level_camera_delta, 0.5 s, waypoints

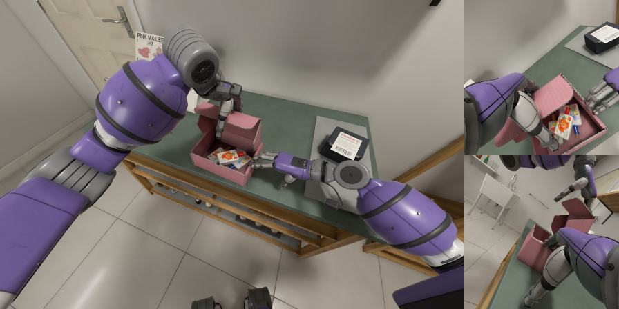R 118 458 276, -40 89 22, -78 -46 42, 96, tips 15 -13 123, 21 107 124, 4 113 123, -13 107 122. L -9 306 358, -3 100 -4, -46 -5 -88, 96, tips 15 10 123, 21 -106 124, 4 -105 125, -12 -104 122. Base. Head -9 52. Camera 1268, 0 78 62, 100 0 0

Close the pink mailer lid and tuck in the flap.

R500506500498500497497t500501501i500500501m500487503r501500500 L487550474497500501485t500487502i500510503m500504501r500508500 B500500500
